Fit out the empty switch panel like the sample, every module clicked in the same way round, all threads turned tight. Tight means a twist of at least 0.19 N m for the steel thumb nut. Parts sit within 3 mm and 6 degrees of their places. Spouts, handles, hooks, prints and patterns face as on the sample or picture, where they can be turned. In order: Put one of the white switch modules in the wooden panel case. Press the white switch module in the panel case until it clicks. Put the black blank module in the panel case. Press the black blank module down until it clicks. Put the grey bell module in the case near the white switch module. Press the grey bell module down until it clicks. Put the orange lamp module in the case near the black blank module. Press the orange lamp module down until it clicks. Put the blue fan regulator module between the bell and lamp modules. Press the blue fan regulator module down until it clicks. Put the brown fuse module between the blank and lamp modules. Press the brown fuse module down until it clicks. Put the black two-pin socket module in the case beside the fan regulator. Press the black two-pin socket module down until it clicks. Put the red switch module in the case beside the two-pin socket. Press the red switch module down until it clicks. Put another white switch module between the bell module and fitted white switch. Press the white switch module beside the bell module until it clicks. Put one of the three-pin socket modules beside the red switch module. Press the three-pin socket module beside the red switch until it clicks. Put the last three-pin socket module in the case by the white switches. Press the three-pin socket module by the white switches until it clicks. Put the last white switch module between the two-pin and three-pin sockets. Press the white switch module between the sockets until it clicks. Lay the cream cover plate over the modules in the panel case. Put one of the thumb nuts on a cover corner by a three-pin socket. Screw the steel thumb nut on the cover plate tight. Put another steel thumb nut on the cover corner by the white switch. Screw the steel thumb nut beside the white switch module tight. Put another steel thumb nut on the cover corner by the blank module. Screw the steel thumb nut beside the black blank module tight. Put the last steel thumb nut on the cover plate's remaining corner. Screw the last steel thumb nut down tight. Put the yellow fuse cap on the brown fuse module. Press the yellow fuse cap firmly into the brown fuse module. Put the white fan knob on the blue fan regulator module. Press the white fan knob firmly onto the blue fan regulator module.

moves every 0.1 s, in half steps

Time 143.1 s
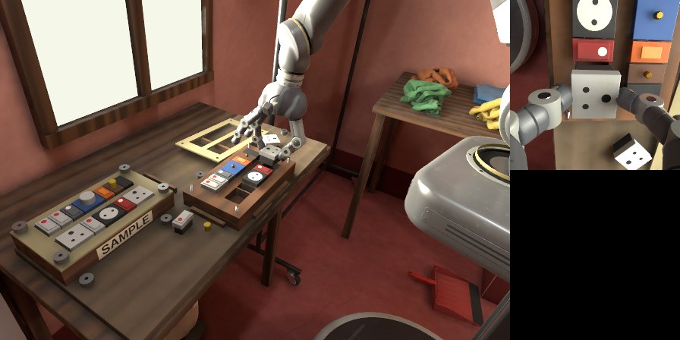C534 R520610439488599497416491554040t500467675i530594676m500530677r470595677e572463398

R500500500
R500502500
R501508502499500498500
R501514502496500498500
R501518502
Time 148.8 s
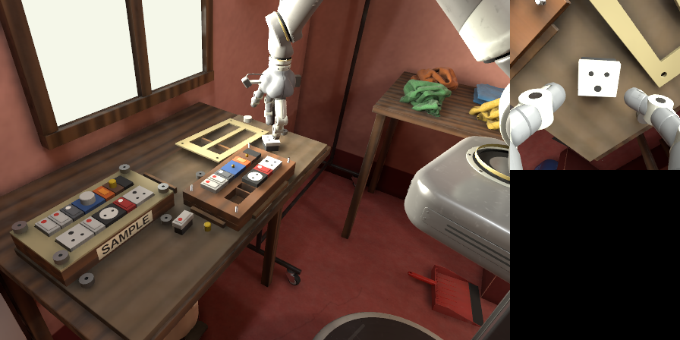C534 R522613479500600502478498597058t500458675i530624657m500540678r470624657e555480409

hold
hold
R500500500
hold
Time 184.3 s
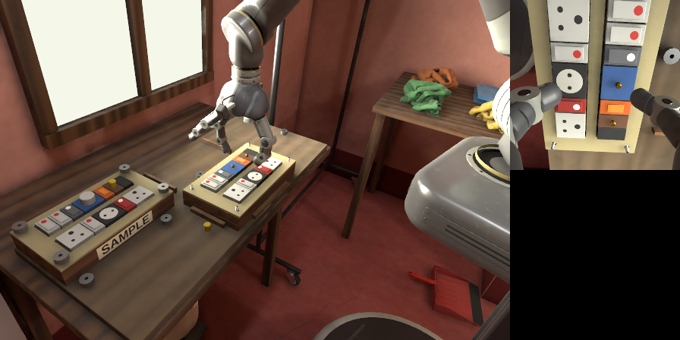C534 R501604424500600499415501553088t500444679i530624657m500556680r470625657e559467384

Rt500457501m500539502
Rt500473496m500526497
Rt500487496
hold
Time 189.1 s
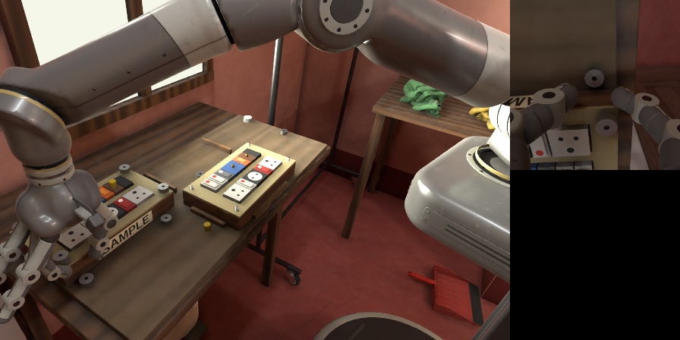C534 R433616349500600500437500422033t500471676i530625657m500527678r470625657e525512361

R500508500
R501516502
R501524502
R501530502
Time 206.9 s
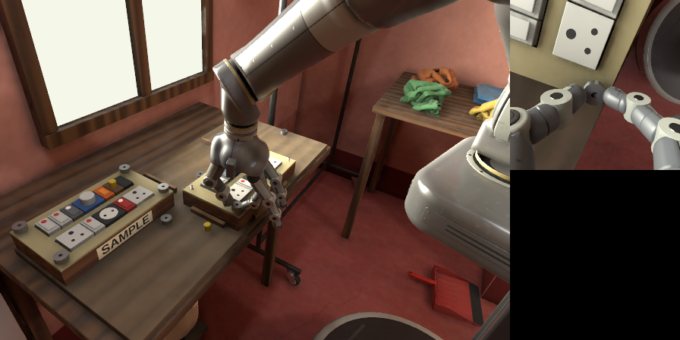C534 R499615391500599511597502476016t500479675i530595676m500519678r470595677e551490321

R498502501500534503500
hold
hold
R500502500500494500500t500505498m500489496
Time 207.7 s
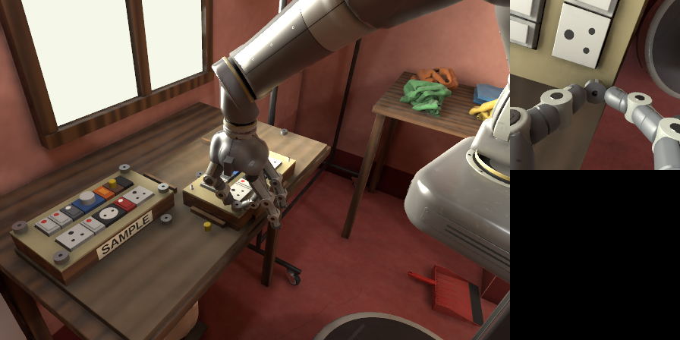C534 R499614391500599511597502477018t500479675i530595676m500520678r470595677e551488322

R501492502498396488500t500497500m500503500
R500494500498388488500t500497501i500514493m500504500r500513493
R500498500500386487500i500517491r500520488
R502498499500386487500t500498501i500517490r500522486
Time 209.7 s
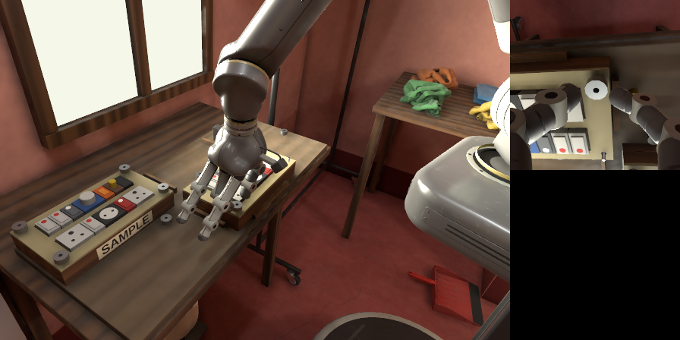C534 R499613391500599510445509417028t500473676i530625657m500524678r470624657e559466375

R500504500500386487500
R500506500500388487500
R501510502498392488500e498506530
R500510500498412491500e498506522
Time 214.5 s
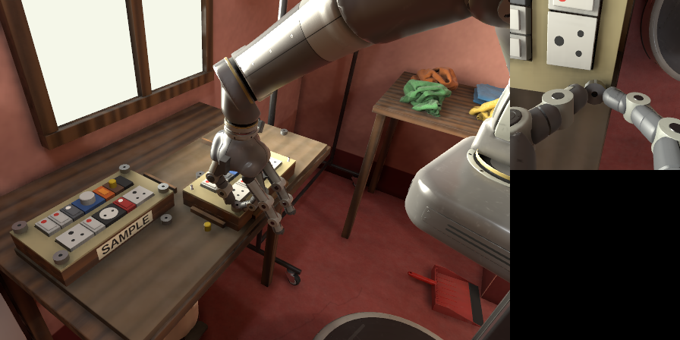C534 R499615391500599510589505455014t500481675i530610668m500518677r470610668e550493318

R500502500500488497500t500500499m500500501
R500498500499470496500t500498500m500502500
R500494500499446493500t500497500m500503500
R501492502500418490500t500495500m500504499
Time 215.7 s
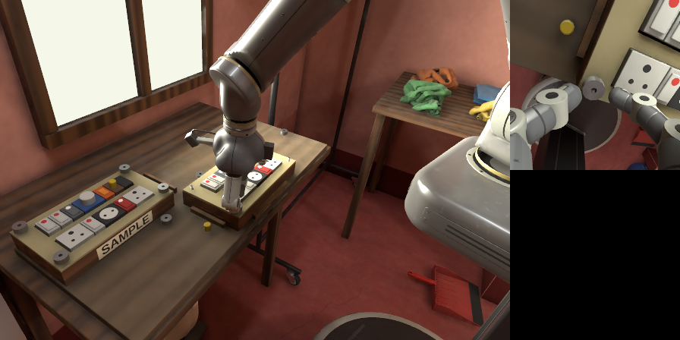C534 R499613391501599511509489599027t500474676i530621661m500524678r470624658e555473345

R500500500498386488500i500505496
R500500500500388487500i500502498
R501498502500388487500
R502498499498386488500
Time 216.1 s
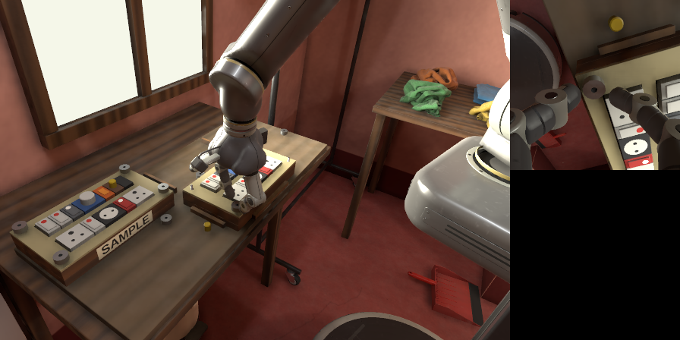C534 R499613391501599511437492577027t500474676i530624657m500524678r470625657e556469356

R502500499498386488500
R501500502498388488500
R500500500500388487500e504494537
R500500500500388487500
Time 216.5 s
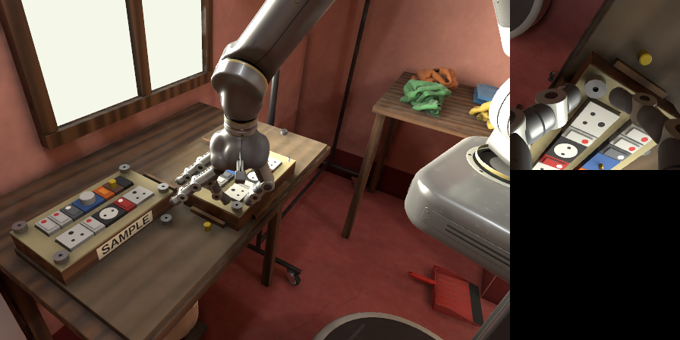C534 R499613391500599511400500501028t500474676i530625657m500524678r470625657e558467366

R500500500498386488500
R500500503498386488500
R501500502500388487500e505500532
R500502500500388487500
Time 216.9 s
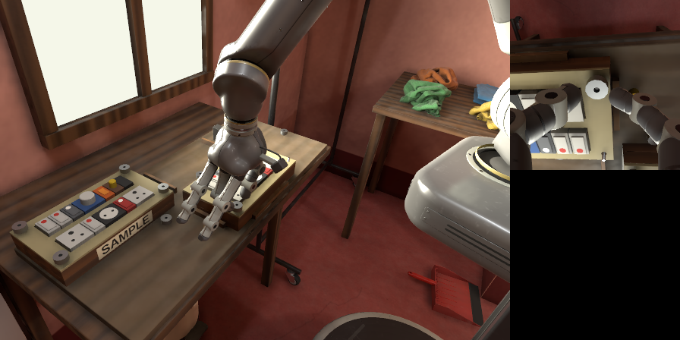C534 R499613391500599511444509417028t500474676i530625657m500524678r470625657e559466374

R500504500498386488500
R501506502498386488500
R501510502500392487500
R499510498500412490500e494506521
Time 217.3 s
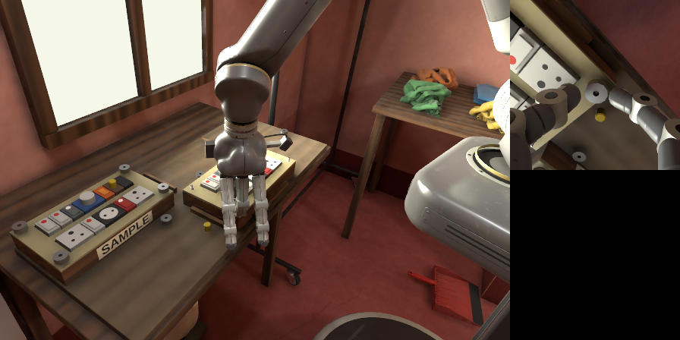C534 R499614391501599511528510404028t500474676i530625657m500524678r470625657e559467382

R499508498499436493500
R500504500500466497500
hold
hold
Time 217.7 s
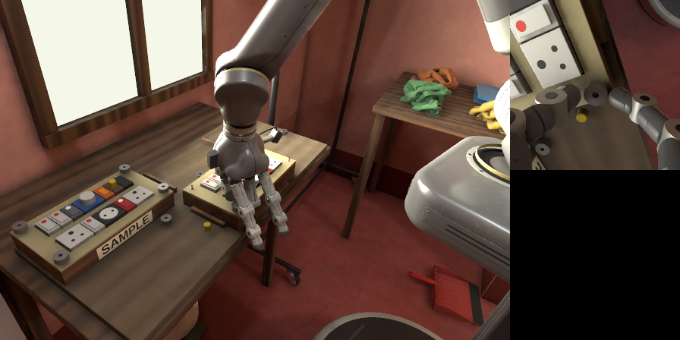C534 R499615391500599511556509417028t500474676i530625657m500524678r470625657e559468384

hold
Rt500504500m500496500
R502500499500502500500
Rt500504500
R501500502500502500500t500504500m500496500
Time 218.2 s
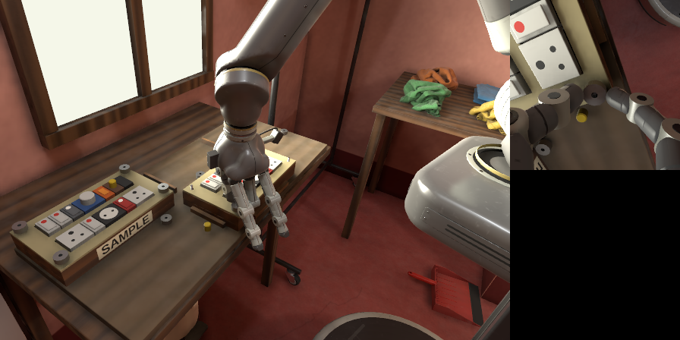C534 R499615391500599511555509417021t500477676i530625657m500521678r470625657e559468384

R500500503500504500500t500502499i500499501m500497499
R500500500498508501500t500505498i500494505m500492497r500497503
R500500500500526503500t500508497i500493506m500486495r500492506
R500498500499550506500i500493506r500492507
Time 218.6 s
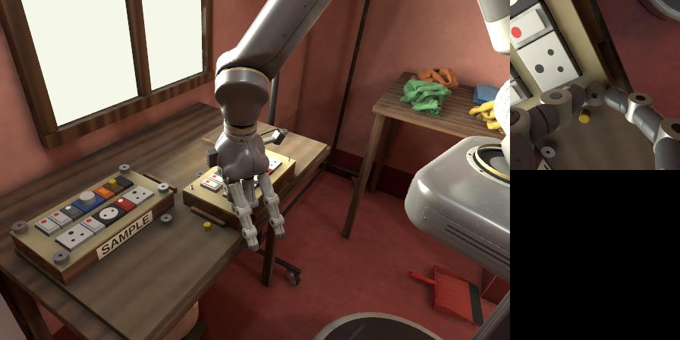C534 R499615391500599510546509412018t500479675i530620660m500520677r470622659e559468383

R500498500502580509500i500492506m500486496r500492506
R500500500502602512500t500507498i500492506m500486495r500492506
R498500501500612513500i500492506r500492506
R500500503499614511500t500507498i500492505r500492505
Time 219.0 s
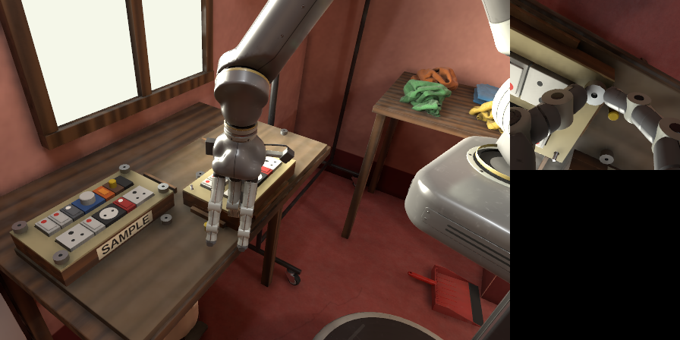C534 R499615391500599511475510404016t500480675i530612667m500519678r470612667e558467377

R500500503499614511500i500492505r500492505
R501500502502614512500i500493504m500486495e495502455
R501500502502614512500i500493504r500493504
R501502502500614513500t500503499i500495502m500492497r500496502
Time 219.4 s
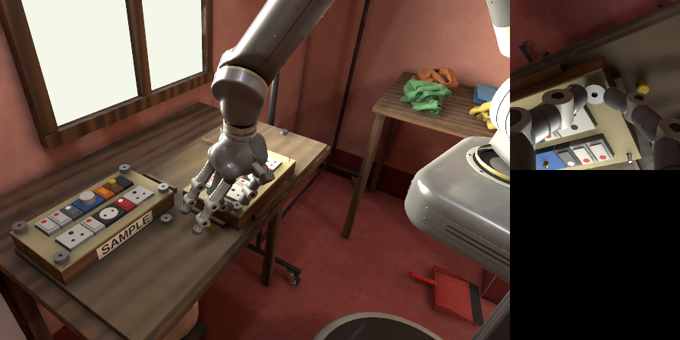C534 R499615391500599511410505457015t500480675i530603672m500519678r470604672e557468368

R501502502500614513500t500502500i500499500m500494498r500499500
R501502502500614513500i500505497r500504497
R500502500502614512500i500507496m500493498r500506496e491510451
R502502499500614510500t500503499i500507496r500506496
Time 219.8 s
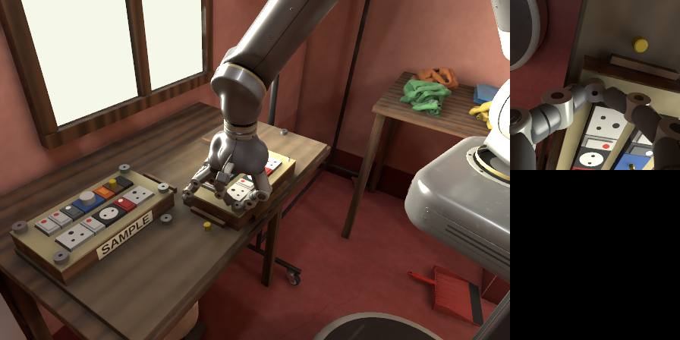C534 R499615391500599511410496543015t500479675i530605671m500518677r470605671e556469359

R502504499500614513500i500505497r500505497
R500504500500614513500m500495498
R500504500500614513500e490522443
R499504498502614512500i500501499
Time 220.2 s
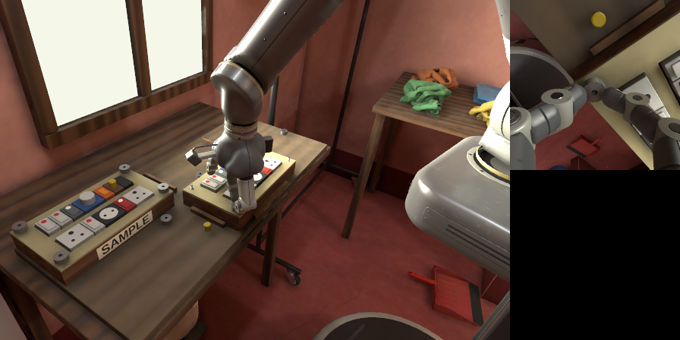C534 R499615391500599510476490597014t500479675i530609669m500517677r470609668e554472349

R499504498502614512500
R498506501502614512500
R501506502499614511500
R502506499500614513500
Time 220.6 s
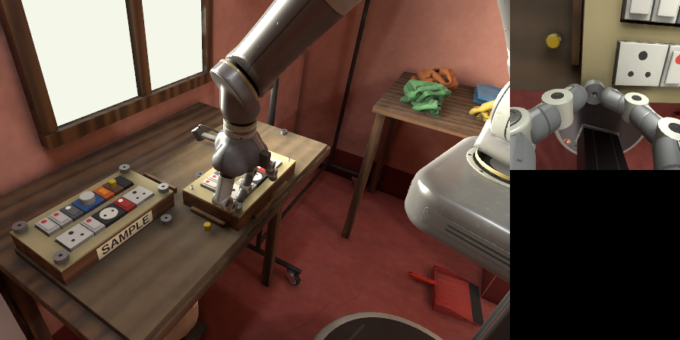C534 R499614391500599510550491586012t500480675i530610668m500515676r470610668e553478337

R504508499500614510500
R505508496500614510500r500501500
R502506496500614510500
R502508496499610511500t500503499m500497500
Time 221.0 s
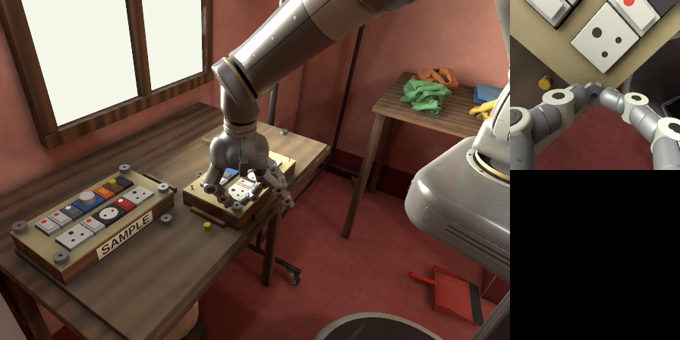C534 R499614392500599511600499505011t500481675i530610668m500515676r470611668e551487324

R501508494500590510500t500502500r500499500
R499508493501564507500i500499501m500496500
R498508494500534503500t500502499i500497502m500495499r500498501
R497508497498510501500t500503499i500495503m500494499r500495503
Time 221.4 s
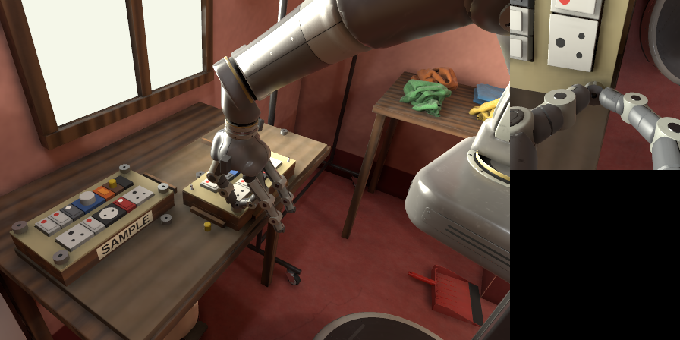C534 R500614392501599511590505456008t500483674i530609669m500514676r470609668e550494317

Ri500493504m500493498r500493504
Rt500503499i500493504m500492498r500492504
Rt500503499i500494503r500494503
R497508497499494498500t500499500i500503499m500496499r500503499
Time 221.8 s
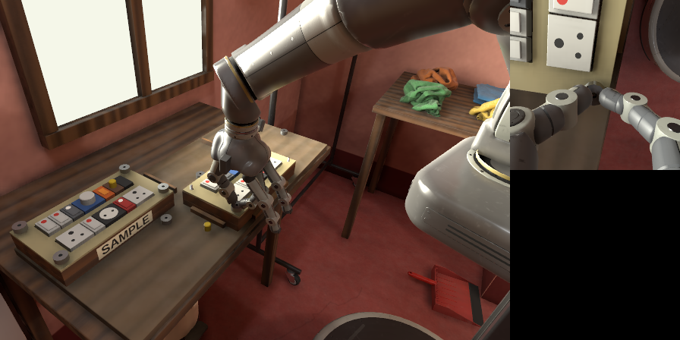C534 R500614392500599511589505455006t500485673i530602673m500514676r470601673e550494317

R496506498497488500500t500492501i500514491m500505501r500513492
R496502498494474499500t500488502i500516490m500510502r500516490
R499496498492456496500t500488503i500516489m500511503r500516489
R503496500493432495500t500492502i500512491m500511503r500513490
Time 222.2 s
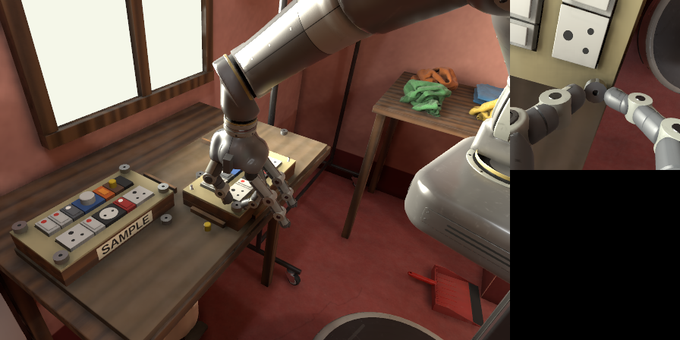C534 R499614391500600507596502473022t500477675i530617663m500521677r470617664e550490322

R503498503493418495500t500496501i500508493m500504501
R501506502492428496500
R498512501492446499500r500503497
R500514500494472499500i500505496
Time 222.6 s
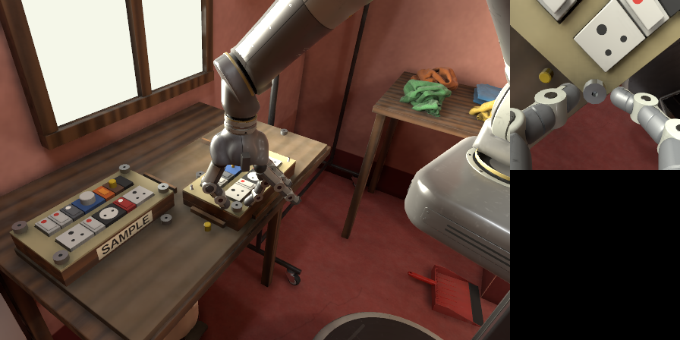C534 R499615392500600502597500526030t500473676i530621660m500526678r470622659e550482333

R503510500496492501500i500505496m500499500
hold
R500502500i500500499
hold
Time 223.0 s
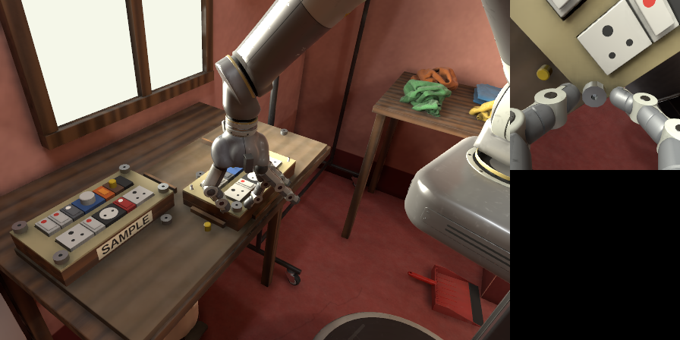C534 R499616391499600500596500529029t500473676i530624658m500525678r470622659e549482335

Ri500502498
Rt500505500i500503497m500495500r500503498
Rm500494500
R500500500499502498500t500505500
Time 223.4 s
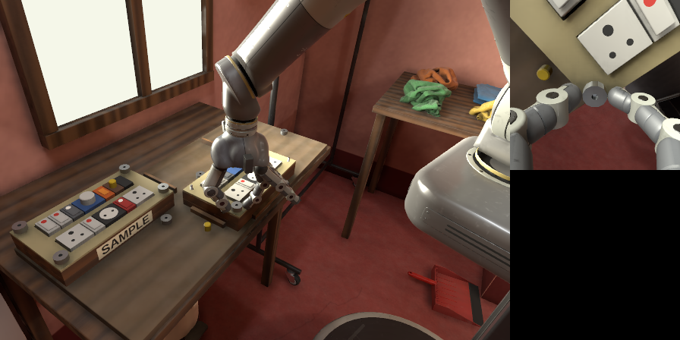C534 R499616391500600500596500529023t500476676i530621660m500522678r470623658e549482335

R500500500499504498500t500505500m500494500
Rt500506498i500504497m500490496r500499501
R500500500500502500500t500519492i500501499m500471486r500494505
R500500500500504500500t500525488i500496503m500462479r500493506
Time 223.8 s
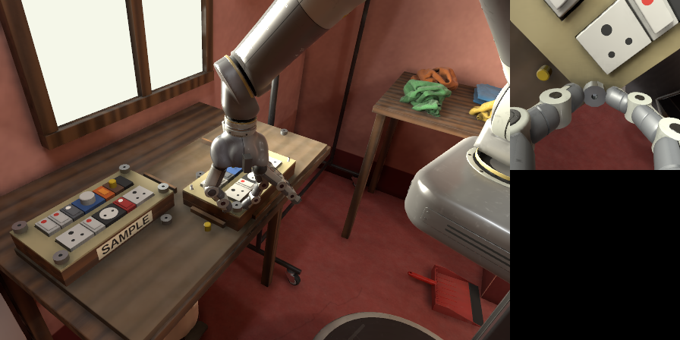C534 R499616391500600500596500527019t500478676i530622660m500519678r470623658e548483335

R500500500500512500500t500527486i500492506m500460477r500492506
R500500500500520500500t500530485i500492506m500456474r500492506
R500498500500530500500t500530484i500492506m500454472r500492506e498514478
R501498502500540500500i500492505r500492505
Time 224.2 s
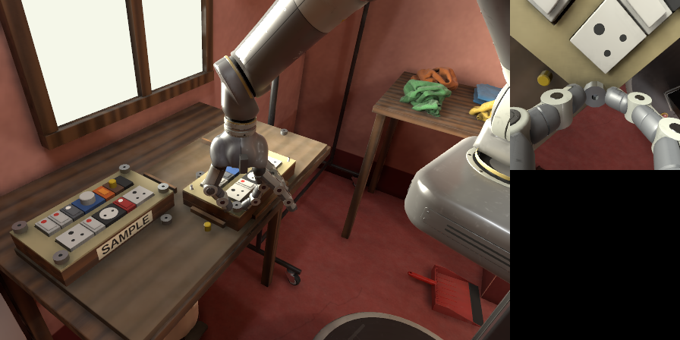C534 R499617391500600500599500514017t500479675i530613666m500519678r470613666e548485333

R501498502500544500500i500492505r500492505
R501498502501542502500i500492505r500492505
R501498502501536502500i500492505m500453471r500492505
R501498502500526500500i500492504r500492505
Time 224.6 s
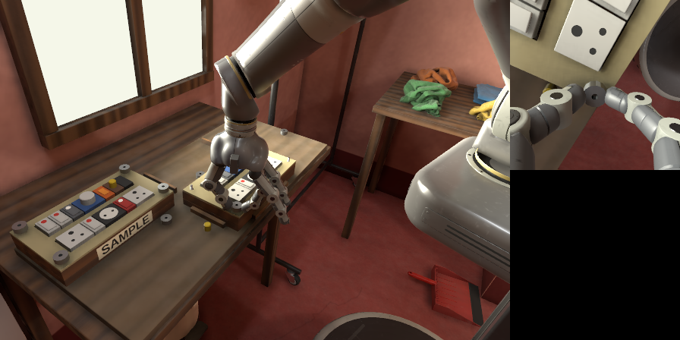C534 R499617391500600500599500484017t500479675i530604672m500519678r470604672e547488328

R501498502500514500500r500492504
hold
Ri500496502
Rr500497501
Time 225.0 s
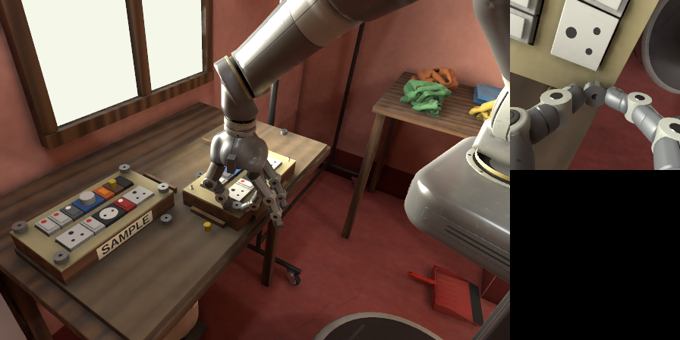C534 R499617391500600500598500479017t500479675i530597675m500519678r470596676e547489328

R501498502500504500500
R501498502500510500500
R501498502500516500500
R501498502500520500500
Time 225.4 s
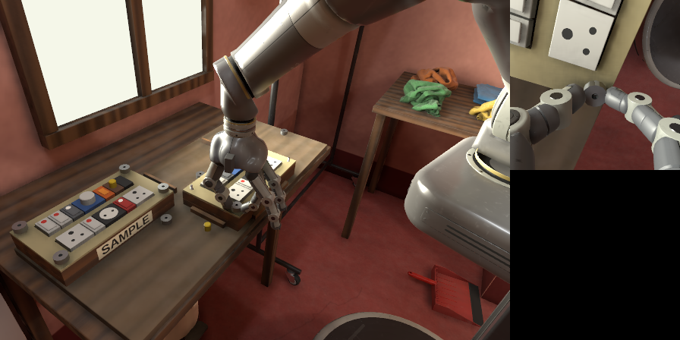C534 R499617391501600500596499471017t500479675i530595676m500519678r470594676e547490327

R501498502501520502500
R503498503
R504498505500504500500
Rt500530485m500455473
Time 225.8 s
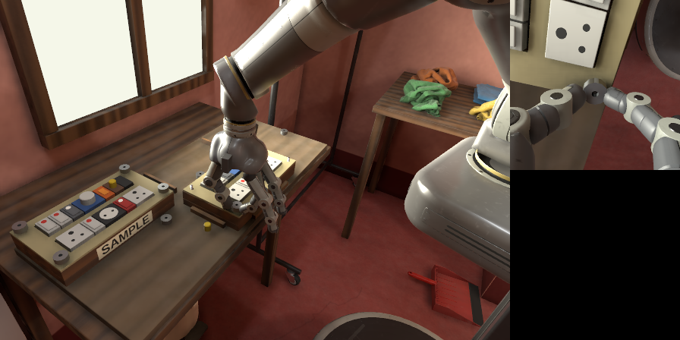C534 R499617391500600500594500465016t500479675i530595676m500518677r470594676e547491326

hold
Rt500523489m500465481
R504496505501496502500t500508497m500487495
R502494506501490502500t500499500m500501500
R502488506500478500500t500498500m500502500
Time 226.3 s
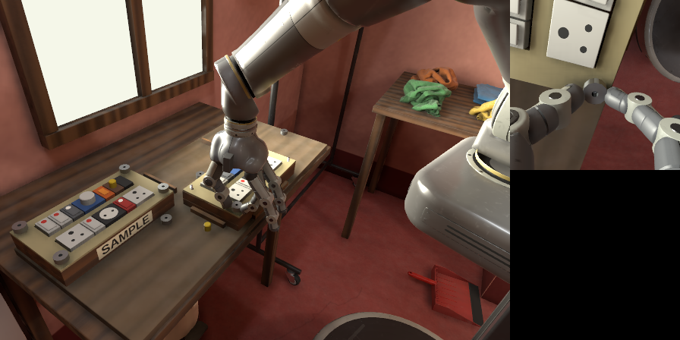C534 R499616391500600500595500470020t500477675i530595676m500520678r470594676e547490326

R504482505500462500500t500497500m500502500
R501484502500442500500
R500494500500428500500i500505497m500502500r500506497
R500504500500436500500i500517491m500503500r500516491
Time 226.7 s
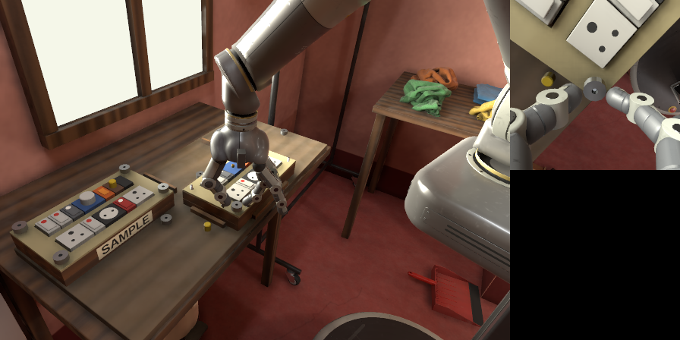C534 R499614392500600500599500514024t500475675i530597675m500522678r470597675e549483332

R500512500500454500500t500498500i500523486m500503500r500517491
R500514500500476500500r500516490
R500510500i500513490r500514491
Ri500509493r500512491
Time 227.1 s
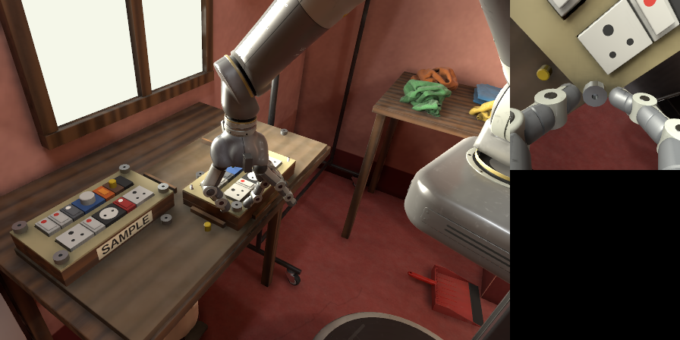C534 R499616392500600500596500529028t500473675i530619662m500524678r470618663e549482335

R502502499r500509493
Ri500504497m500501500r500504496
R500500500r500505496
Rt500503500m500496500r500504496
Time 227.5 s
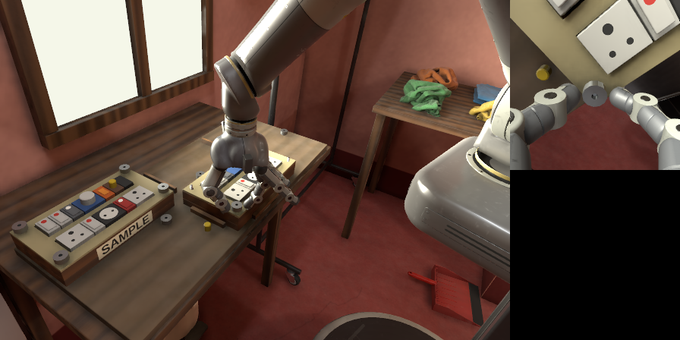C534 R499616391500600500596500529029t500473675i530623658m500525678r470622659e548483335

Ri500501499
R500500500500502500500t500504500
Rt500504500m500496500
R500500500500502500500t500500501m500501500
